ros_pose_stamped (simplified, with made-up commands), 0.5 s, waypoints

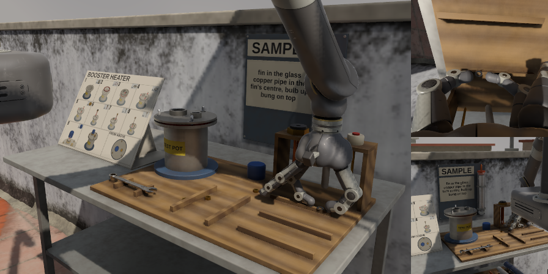R 673 -196 24, 0 0 -100, -11 99 0, 24, tips 0 -25 158, 30 125 157, 0 23 160, -30 125 157. Base. Camera -30 -565 385, 67 70 -26, 72 -69 0
pose: {position: {x: 0.6732, y: -0.1957, z: 0.0244}, orientation: {x: -0.058, y: 0.998, z: 0.000, w: 0.002}}
gripper: {position: 0.0244}
thumb: {thumb_x: 0.0000, thumb_y: -0.0251, thumb_z: 0.1578}
index: {index_x: 0.0303, index_y: 0.1249, index_z: 0.1568}
middle: {middle_x: 0.0000, middle_y: 0.0226, middle_z: 0.1599}
ring: {ring_x: -0.0303, ring_y: 0.1249, ring_z: 0.1569}
base: {forward: 0.0000, left: 0.0000, turn_left: 0.000}

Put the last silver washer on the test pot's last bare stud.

pose: {position: {x: 0.6732, y: -0.1948, z: 0.0234}, orientation: {x: -0.057, y: 0.998, z: 0.000, w: 0.002}}
gripper: {position: 0.0098}
thumb: {thumb_x: 0.0000, thumb_y: -0.0186, thumb_z: 0.1578}
middle: {middle_x: 0.0000, middle_y: 0.0137, middle_z: 0.1599}
ring: {ring_x: -0.0303, ring_y: 0.1248, ring_z: 0.1569}
base: {forward: -0.0002, left: 0.0000, turn_left: 0.000}
